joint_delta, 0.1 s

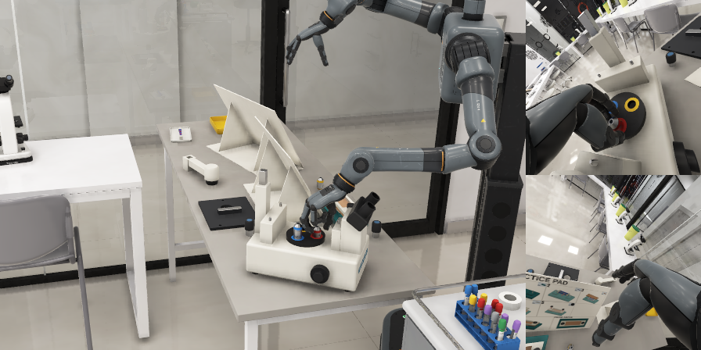R joints 97 38 -66 87 -113 87 -111, 561 62 494, 0 0 -100, 100 0 0, 96, tips 17 -13 122, 29 106 123, 6 107 125, -18 107 121. L joints -16 41 10 99 31 -53 22, 448 552 142, 0 -2 -100, -92 -40 1, 30, tips 17 -24 123, 26 -71 125, 6 -71 124, -13 -40 65. Torso joints 846. Base. Camera 276 2343 1059, 17 -90 -39, -98 -19 2

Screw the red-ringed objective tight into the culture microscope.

R499504501504501500500500t500500500 L565382504490234359775499t500500500i500502499m500501500r500500501 B500500501
